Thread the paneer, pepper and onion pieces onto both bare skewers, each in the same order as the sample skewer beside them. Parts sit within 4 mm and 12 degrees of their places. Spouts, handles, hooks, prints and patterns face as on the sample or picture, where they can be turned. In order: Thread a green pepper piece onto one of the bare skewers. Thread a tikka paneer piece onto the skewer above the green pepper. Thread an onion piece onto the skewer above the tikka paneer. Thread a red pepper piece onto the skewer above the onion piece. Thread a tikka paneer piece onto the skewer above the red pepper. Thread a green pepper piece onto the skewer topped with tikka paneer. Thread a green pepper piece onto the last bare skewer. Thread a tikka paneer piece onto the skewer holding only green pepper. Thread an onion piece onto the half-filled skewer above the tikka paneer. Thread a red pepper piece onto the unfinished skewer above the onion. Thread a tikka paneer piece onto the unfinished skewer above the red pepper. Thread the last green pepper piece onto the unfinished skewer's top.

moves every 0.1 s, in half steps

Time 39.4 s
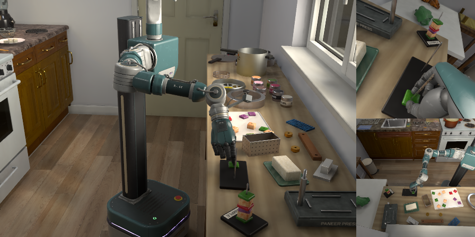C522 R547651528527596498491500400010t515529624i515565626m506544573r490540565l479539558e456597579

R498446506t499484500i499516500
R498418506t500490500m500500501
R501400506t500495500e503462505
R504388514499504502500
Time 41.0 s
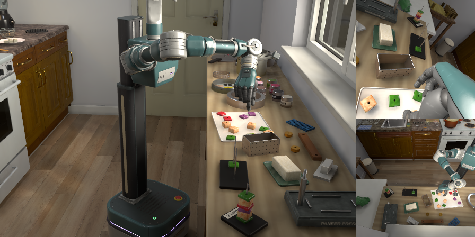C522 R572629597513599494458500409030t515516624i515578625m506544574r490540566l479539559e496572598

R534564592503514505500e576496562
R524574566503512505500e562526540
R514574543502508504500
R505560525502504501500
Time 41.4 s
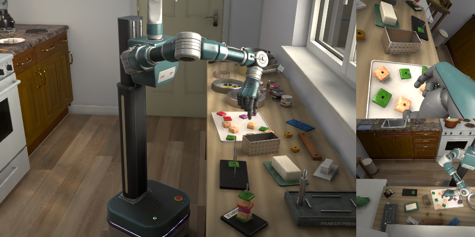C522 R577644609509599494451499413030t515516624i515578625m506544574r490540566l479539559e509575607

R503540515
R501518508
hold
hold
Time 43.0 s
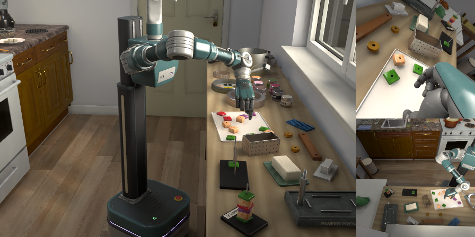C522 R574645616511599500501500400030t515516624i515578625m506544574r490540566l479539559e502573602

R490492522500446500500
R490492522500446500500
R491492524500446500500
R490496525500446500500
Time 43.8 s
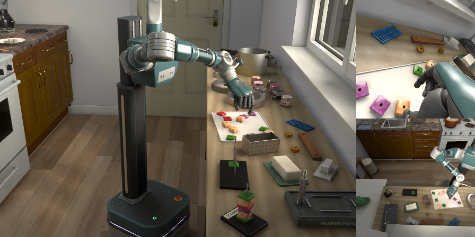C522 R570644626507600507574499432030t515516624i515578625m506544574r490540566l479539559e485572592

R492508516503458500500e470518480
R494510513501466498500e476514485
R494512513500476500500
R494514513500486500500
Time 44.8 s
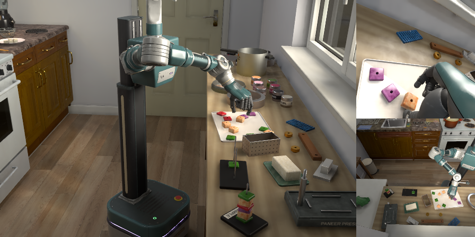C522 R569648629506599509588500452030t515516624i515578625m506544574r490540566l479539559e480576588

R502508491
R501518493
R500524497
R500524500500500503500
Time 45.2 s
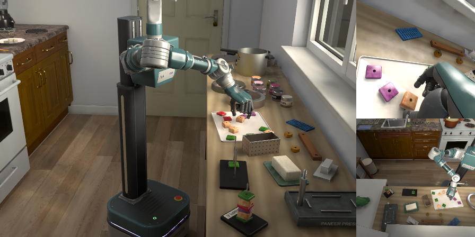C522 R569651627505599509588500452030t515516624i515578625m506544574r490540566l479539559e480578588

R500516503
R499508504500500500500
hold
hold
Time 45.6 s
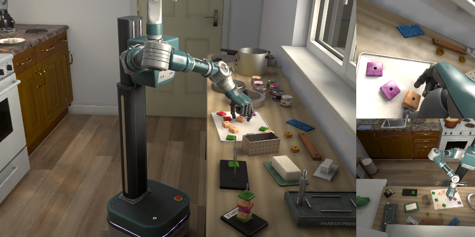C522 R569654627505599509588500452030t515516624i515578625m506544574r490540566l479539559e481579587

hold
Rt500504500i500498500
Rt500510500i500492500
Rt500513500i500488500
Rt500512500i500489500
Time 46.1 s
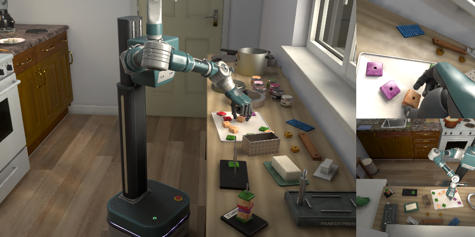C522 R569654627505599509588500452018t515524625i515571625m506544574r490540566l479539559e481579587

Rt500511500i501488500
Rt501501499i501497499
Rt501505498i502494498m500500498r500501498l500501499
Rt501509497i501491497m500500497r500500497l501500497
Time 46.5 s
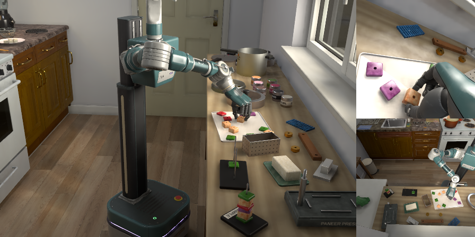C522 R569654627505599509588500452014t515526625i516567625m506544573r490540565l479539559e481579587

Ri501492498m500500497r500500497l501500497
Rt501511497i501490497m500500497r500500497l501500497
Ri501490498m500500497r500500497
Rm500500497r500500497l500500498
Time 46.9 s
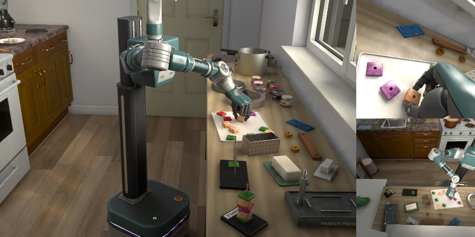C522 R569654627505599509588500452013t515528624i515567625m506544569r490540561l479539555e481579587

Rm500500497r500500497l500500498
R499496502
R499486502t500509498m500500497r500501498l500501498
R500474503
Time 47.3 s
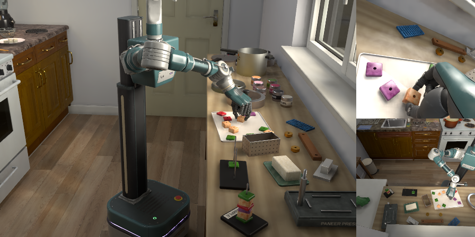C522 R569653627505599509588500452012t515528624i515567626m506544566r491540558l479540553e481579587

R500456503m500500497r499501498e489474504
R500438500e484466507
R498424490500510500500m500501498r499501499l500501499e479464506
R493420474500524500500e477464507
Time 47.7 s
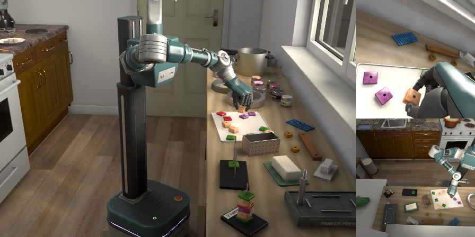C522 R569640626505599509586500450013t515528624i515567626m506544563r490541557l478541552e477572589

R485436436499532502500e463476498
R477458404499536502500r500502499e452496489
R473472388500538500500e449504487
R473476388498538499500e455504489
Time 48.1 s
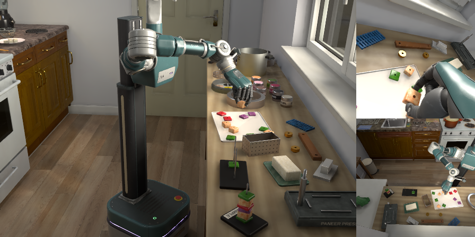C522 R564630607507599508570501429013t515528624i515567626m506545562r490543556l478541551e468570587

R473478388497538500500e461504491
R474476389499538502500e469506493
R473476388500538500500e475506495
R473476388498538499500e480504496
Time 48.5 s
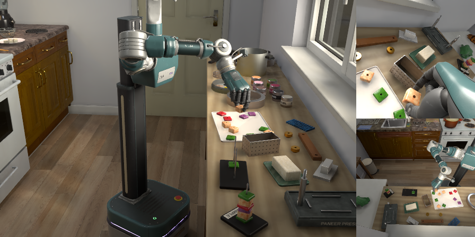C522 R559625581509599506547501412013t515528624i515567626m506545562r490543556l478541551e460570586

R473476388497538500500e490504497
R473478388499538502500e500504497
R474478389499538502500e506504499
R474478389497538500500e514502501
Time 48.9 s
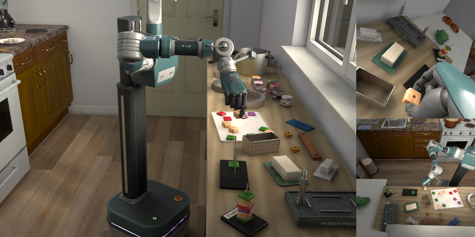C522 R553620555510599503520501402013t515528624i515567626m506545562r490543556l478541551e459571585

R477482399497536500500e520504501
R478488410497532500500e526506500
R482498426497526500500e526508500
R485506442498520499500e524510499
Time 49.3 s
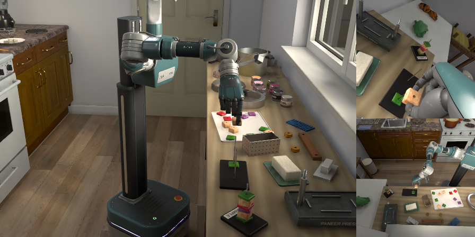C522 R548618535510600500496501400013t515528624i515567626m506545562r490543556l478541551e464572586

R490508458
R493508474
R496502489
hold
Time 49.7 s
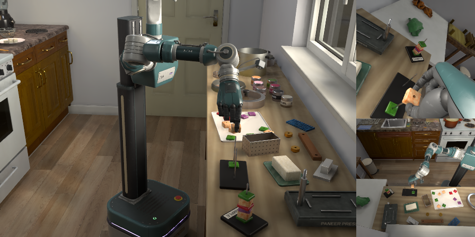C522 R546620527511599500491501400013t515528624i515567626m506545562r490543556l478541551e466574585

R499498504499502502500
hold
hold
R501502506t502511497i502488496
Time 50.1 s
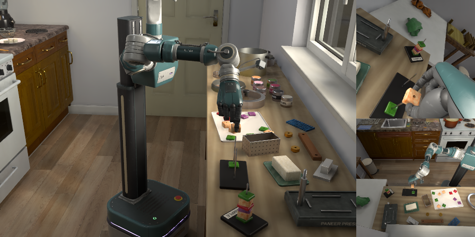C522 R546620527510600499490500400013t515528624i515567626m506545562r490543556l478541551e466573585

R504504508t502513497i502486496
R504508508i502486496
R503510505t501514496
R500510503
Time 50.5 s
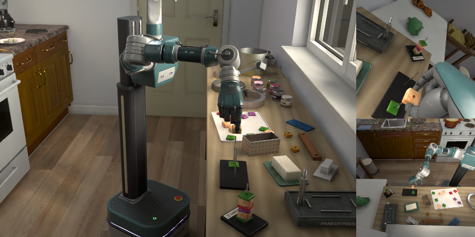C522 R547622528510600499490500400013t516528624i515566625m506545562r490543556l478541551e467574585

R499510504
R499510504
R500508503
R499508502
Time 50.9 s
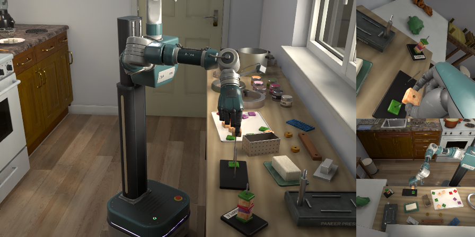C522 R547624528510600499490500400013t516528624i515566625m506545562r490543556l478541551e466575585

R497506503
R499506504
R499504504
R499504504
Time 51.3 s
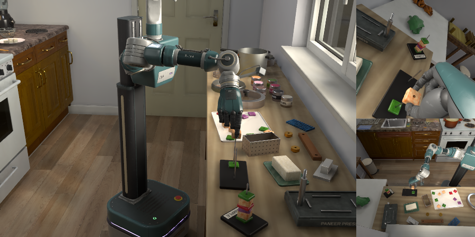C522 R547626528510600499490500400012t516528624i515566625m506545562r490543556l478541551e466576585

hold
hold
hold
hold
R501502506
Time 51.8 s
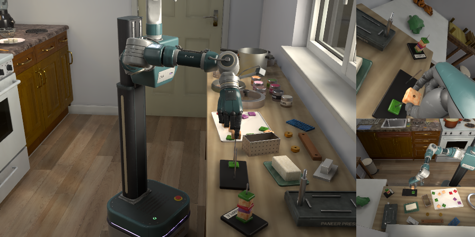C522 R547626528510600499490500400012t516529624i515567625m506545562r490543556l478541551e466576584

R501506506
R499510504500500497500
R499524504499500492500t500512497i502485496
R496542505500498484500
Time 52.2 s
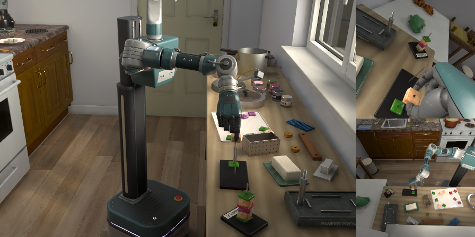C522 R547630528514599498490500400012t515529624i515567625m506545562r490543556l478541551e465577584

R495562503499498479500e464528487
R493576505497500475500e459542484
R495576506499500476500e461554484
R496568505499500479500
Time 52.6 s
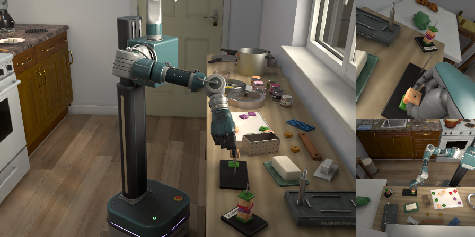C522 R546645528531595497491500400012t515529624i515567625m506545562r490543556l478541551e456585581

R498546506
R501524506
R501512506
R501508506501500498500
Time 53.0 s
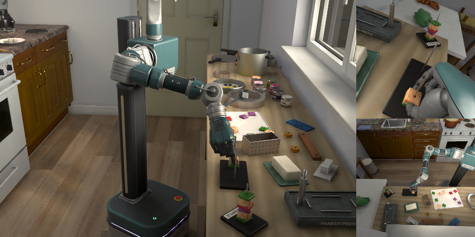C522 R547650528534594497491500400012t514529624i515567625m506545562r490543556l478541551e454589580

hold
hold
hold
R501502506t501506499i501492498
R501500506t501500500i500499500
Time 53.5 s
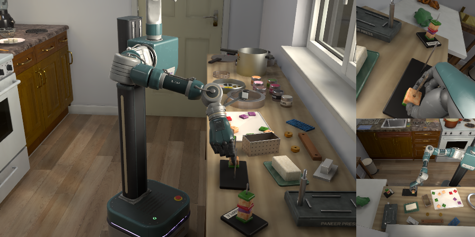C522 R547650528534594497490500400012t514529624i515567625m506545562r490543556l478541551e454589580

R501498506t500499500i500501500
R499494504t500498500i500501500
R500490503t500498500i500501500
R500482503t500497500i500501500
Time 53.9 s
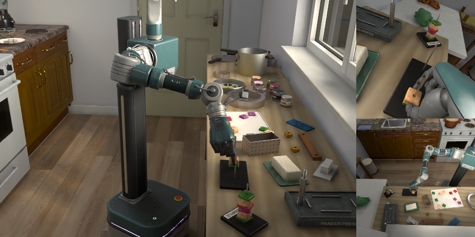C522 R547649528534594497491501400016t514527624i514571626m506545562r490543556l478541551e454589580

R500464503t500491500i500507499m500499504r500498504l500500502
R497446503t500490500i501509499m500498507r500499504l500499503
R499422502i501506500m500499508r500498507l501498506
R499406504t501496500i501501500m500500506e499468507
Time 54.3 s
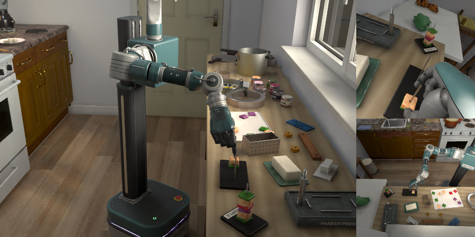C522 R547638528534594498491501400028t514518624i515579625m506543569r490541560l478540555e453586580

R505400525497494503500m500500505r500500503l500500503e501462508
R511410550496488505500i500499500r500500502l500500502e498466509
R521448582498482506500r500500502l500500502e499476507
R528488605499480507500e503484505
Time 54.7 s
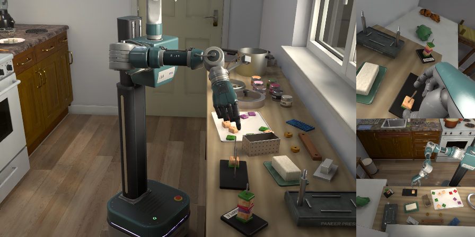C522 R549621539532595499499499400029t515516624i515578625m506543574r490541565l478539559e452578582

R529508616499480507500r500500501
R528512618498480506500
R528514618498478506500e520490504
R531514618499478507500e531484507
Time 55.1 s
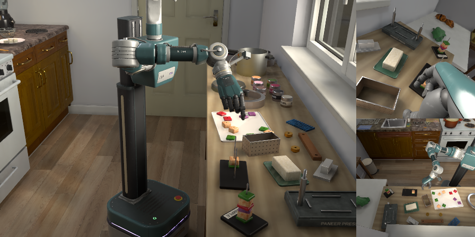C522 R555623564527596502515497401029t515516624i515578625m506543574r490541565l478539559e455576583

R531514618499478507500e535484508
R528514618499478507500e542482511
R528514618499480507500
R528514618499480507500
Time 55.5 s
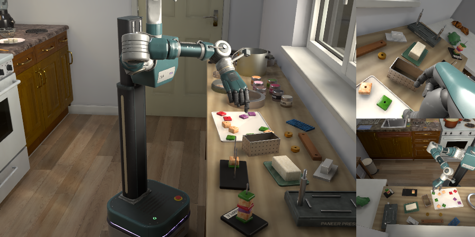C522 R562626589521598504530497405029t515516624i515578625m506543574r490541565l478539559e465572586

R529514616499478507500
R529512616498478506500e567484526
R529516616498478506500e569478533
R529520616499478507500
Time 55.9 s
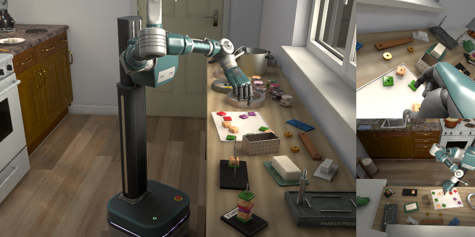C522 R568630615515599505545498411029t515516624i515578625m506543574r490541565l478539559e480568592

R527538607499480507500
R522556593499480507500
R516564569499484504500
R509562546500488503500e541524516
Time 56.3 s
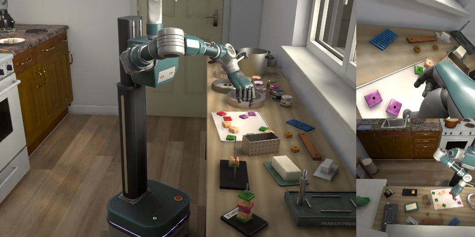C522 R573641634509599506558499418029t515516624i515578625m506543574r490541565l478539559e495571598

R504552527e528520510
R503536515
R501516508
R499504504
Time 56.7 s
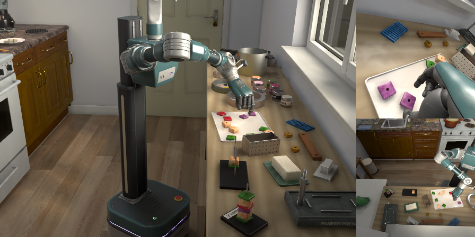C522 R574649638509599507560500420029t515516624i515578625m506543574r490541565l478539559e499574600

hold
hold
R499506502
R498516499497500500500
R498524499
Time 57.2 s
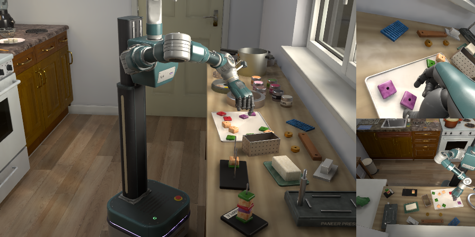C522 R574651638509599506560500420029t515516624i515578625m506543574r490541565l478539559e500575600

R499526502
R497520503
R499514502
hold
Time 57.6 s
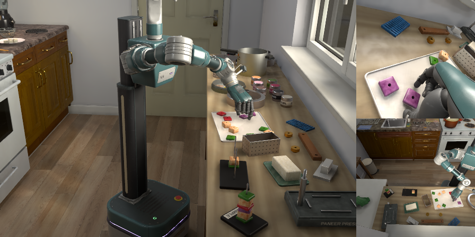C522 R574655637509599506560499420030t515516624i515578625m506543574r490541565l478539559e501577599

hold
hold
Rt500505500i500495500
Rt500511500i500489500
Ri500489500
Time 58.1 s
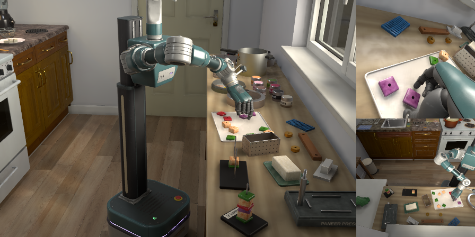C522 R574655637509599506560499420025t515519624i515573625m506543574r490541565l478539559e501577599

Rt500511500i500489500
Rt500510500i501488500
Rt500499500i500498500
Rt501503499i501495498m500500499r500500499l501500499
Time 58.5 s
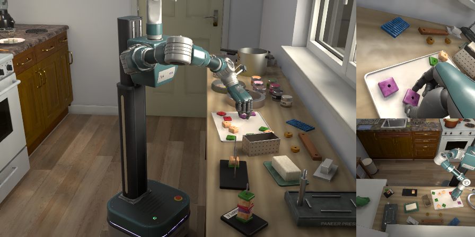C522 R574655637509599505560499420015t515525625i515567627m507543574r490541565l478539559e501577599

Rt501508497i501491496m500500497r500500497l501500497
hold
Rt501510498i501490498m500500497r500500497l501500497
Rm500500497r500500497
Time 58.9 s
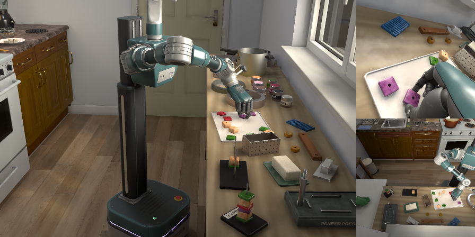C522 R574655637509599506560499420014t515525624i515565625m507543571r490541562l479539556e501577599

Rm500500497l500500498
Rm500500497r500500497l500500498
R497498503
R497486503m500500497r500501497l500501498
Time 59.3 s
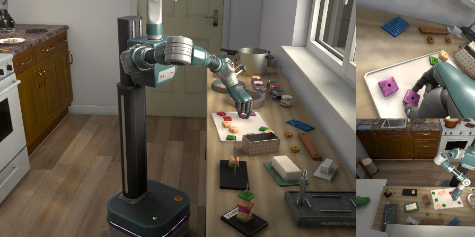C522 R574655637509599506560499420014t515525624i515565625m507543567r490540559l479539554e501577599

R500468503e492482501
R500448503m500500497l500501498e486468504
R498430499500504500500m500501498r500501499e479464501
R498416490500510500500e475460503
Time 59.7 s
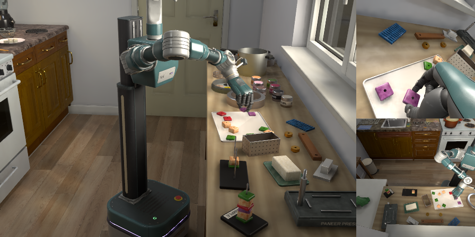C522 R573645637509599506559499419014t515526624i515565625m507544564r490542557l478541551e498571600

R491422464500514500500
R481444425499518502500t500510498m500501499r499501499l500501499
R474464396500522500500
R471476386500522500500e434504464
